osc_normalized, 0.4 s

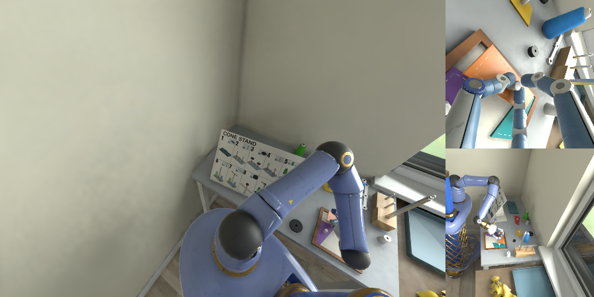R -151 -467 61, 16 -77 -62, -81 -46 37, 11, tips 0 -15 146, 9 5 144, -14 7 147. Base. Camera 1 103 822, 52 -40 -76, -62 -79 0

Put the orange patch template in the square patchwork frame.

[0.035, -0.005, -0.002, -0.026, 0.056, 0.001, 1.00, 0.000, 0.000, 0.000, 0.000, 0.000, 0.000, 0.005, 0.001, -0.007, 0.000, 0.000, 0.000]
